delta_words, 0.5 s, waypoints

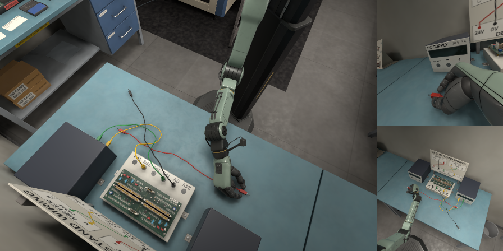R 242 802 101, 67 64 -38, -45 -6 -89, 8, tips 24 37 148, 21 77 150, 8 52 90, -13 48 80. Base. Camera 816, 4 90 44, 100 -4 0

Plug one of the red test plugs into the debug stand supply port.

R right 2 down 8 near 1 tipaway 0 close 8t496506501i501492500m500500500r500500500 B500500500
